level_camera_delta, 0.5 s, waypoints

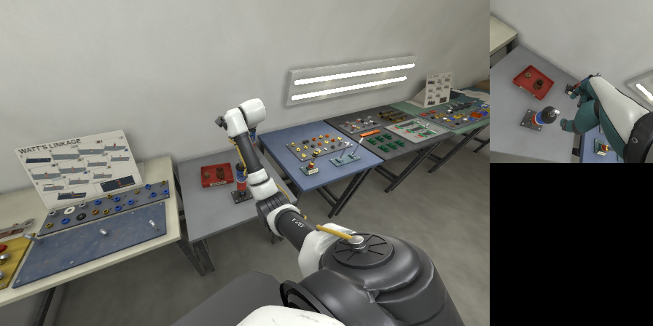R -19 429 572, 0 100 -1, -26 1 96, 32, tips 15 14 124, 15 79 125, 6 43 74, -10 40 66, -21 39 59. Base. Head -32 43. Camera 806, 0 68 73, 100 0 0

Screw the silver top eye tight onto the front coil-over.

done
